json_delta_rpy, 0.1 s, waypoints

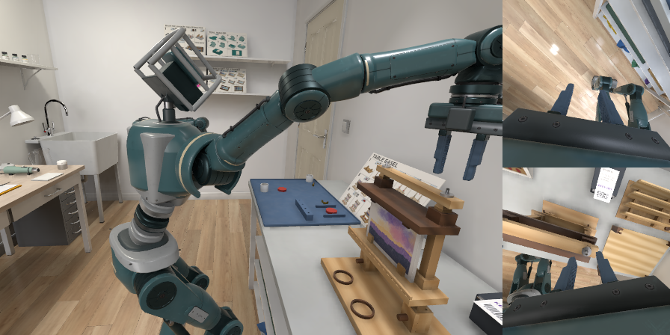R 293 -681 392, 0 0 -100, -11 -99 0, 36. L 329 333 166, -1 0 -100, 0 -100 0, 46. Base. Camera -291 -778 514, 63 73 -28, 76 -64 3

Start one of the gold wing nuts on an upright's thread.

{"right": {"position": {"x": 0.0, "y": 0.0, "z": 2.0}, "rotation": {"roll": 0.3, "pitch": -0.2, "yaw": 0.0}}, "left": {"position": {"x": 0.0, "y": -1.0, "z": 0.8}}, "base": {"forward": 0.3, "left": 0.4, "turn_left": 0.0}}
